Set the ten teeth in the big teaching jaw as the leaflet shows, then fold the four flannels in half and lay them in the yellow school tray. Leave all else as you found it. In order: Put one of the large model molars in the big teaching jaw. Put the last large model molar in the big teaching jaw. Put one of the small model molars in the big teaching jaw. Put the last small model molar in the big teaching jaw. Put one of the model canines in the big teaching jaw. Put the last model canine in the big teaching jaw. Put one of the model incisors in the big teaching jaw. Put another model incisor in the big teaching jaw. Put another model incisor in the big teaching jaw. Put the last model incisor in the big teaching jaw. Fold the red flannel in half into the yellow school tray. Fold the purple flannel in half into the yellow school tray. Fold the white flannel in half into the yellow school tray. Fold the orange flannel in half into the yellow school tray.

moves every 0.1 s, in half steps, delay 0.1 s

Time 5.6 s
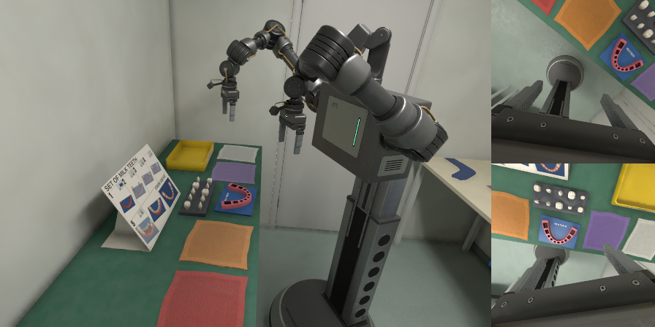C525 R488595576500600500467500594110e534505615 L548595492500600500466500594110e553511432

hold
hold
hold
R501498502
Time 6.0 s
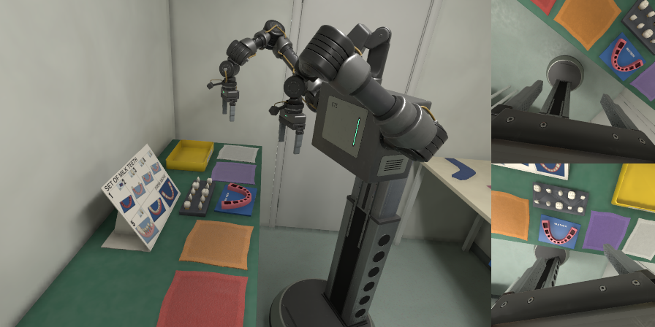C525 R488595576500600500467500594110e534505615 L548595492500600500466500594110e553511432

R501498507
R498498517498504501500
R497498528497506503500
R497498538495506504500e525506531
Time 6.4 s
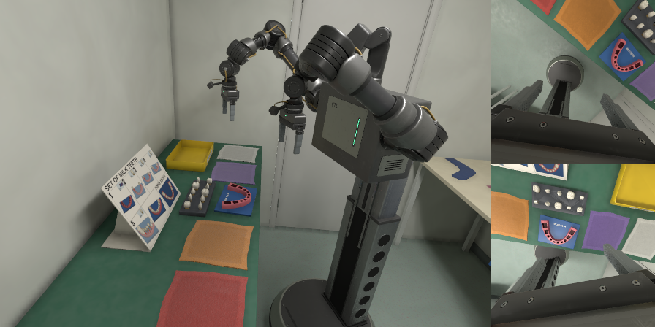C525 R488595578500600499468500595110e535506616 L548595492500600500466500594110e553511432

R499500550494508505500e530510537
R501504558494510505500e536516545
R503508564492510506500e539526551
R504514569492510506500e541532554
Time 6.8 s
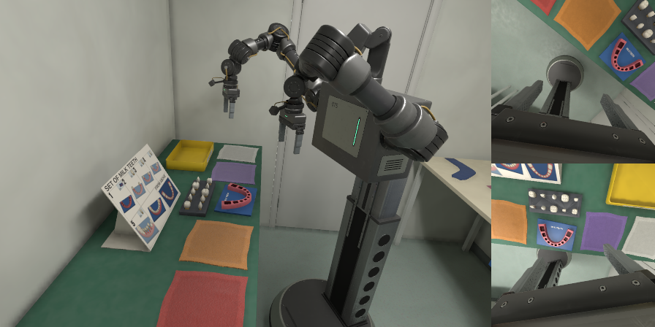C525 R488596588497600495473504596110e540508623 L548595492500600500466500594110e553511432

R507522572489510506500e543540560
R511534571488510504500e543550560
R516544567487508503500e542560561
R518556560486508501500e539570558
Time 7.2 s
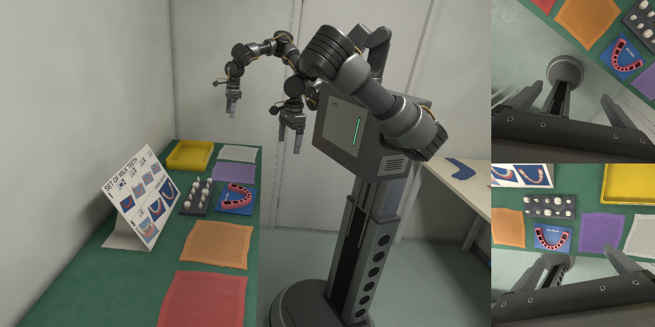C525 R489600601493599488479510597110e548516635 L548595492500600500466500594110e553511432

R519566549483506501500
R518578535483502501500
R518588519482496499500e518596545
R516594500483492498500e506604536
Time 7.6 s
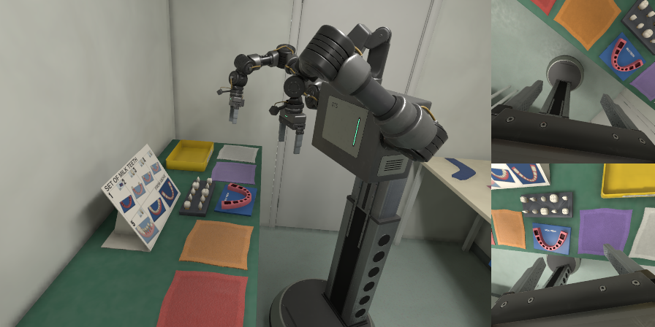C525 R492614610491597477481521596110e555530645 L548595492500600500466500594110e553511432

R512600480482488497500e493610526
R507602461483482498500e484608515
R505600442483478498500e471608505
R502596426484472500500e458602490
